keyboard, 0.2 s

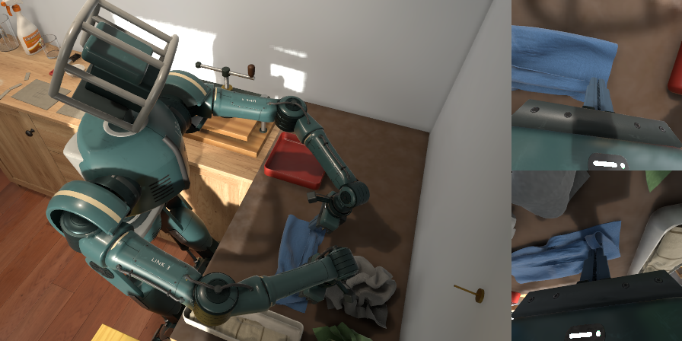R 117 984 449, -40 91 13, -31 0 -95, 3. L 181 984 652, -40 91 15, 33 -1 94, 2. Base. Camera 1017, 0 75 66, 100 -1 0

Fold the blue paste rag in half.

R> a4 r11 w2 l1 x2 L> a3 r11 w1 l1
